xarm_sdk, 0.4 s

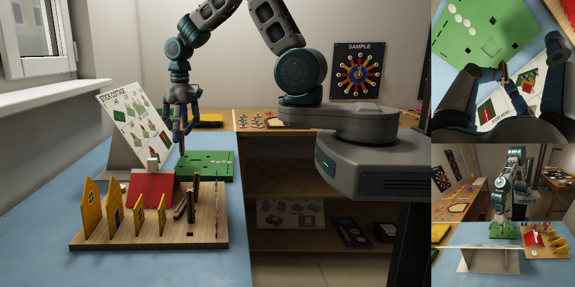R 569 -205 130, 2 0 -100, 100 2 2, 9, tips 0 -15 156, 98 0 156, 0 13 157, -97 0 156. Base. Camera 376 774 382, 8 -95 -29, -100 -8 -1
arm.set_servo_cartesian([568.8, -204.7, 129.9, 178.7, -0.2, 91.2])
arm.set_gripper_position(48)
arm.move_thumb(0.0, -14.6, 156.2)
arm.move_index(98.0, 0.0, 155.6)
arm.move_middle(0.0, 13.3, 157.0)
arm.move_ring(-97.3, 0.0, 155.8)
base.move(0.0, 0.0, 0.0)

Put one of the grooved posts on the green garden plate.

arm.set_servo_cartesian([567.2, -252.4, 114.4, 178.5, -0.1, 90.6])
arm.set_gripper_position(0)
arm.move_thumb(0.0, 3.3, 146.3)
arm.move_index(97.7, 0.0, 155.8)
arm.move_middle(0.0, -14.3, 138.0)
arm.move_ring(-97.5, 0.0, 155.3)
